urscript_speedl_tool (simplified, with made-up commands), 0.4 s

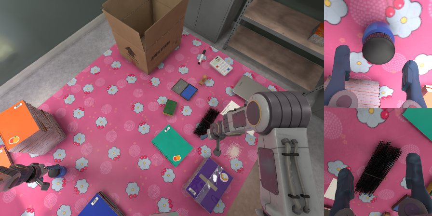R 244 734 132, 0 100 0, -100 0 -9, 72. L -553 785 -33, 0 100 0, -78 0 -63, 72. Base. Camera 1297, 0 93 36, 100 0 0

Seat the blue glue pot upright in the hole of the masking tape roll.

right: speedl(in_tool([0.000, 0.000, 0.000, 0.00, 0.00, 0.00]), a=5)
right: rq_move(0)
left: speedl(in_tool([0.002, 0.001, 0.066, 0.00, 0.00, 0.00]), a=5)
left: rq_move(25)
set_base([0.000, 0.000, 0.000])
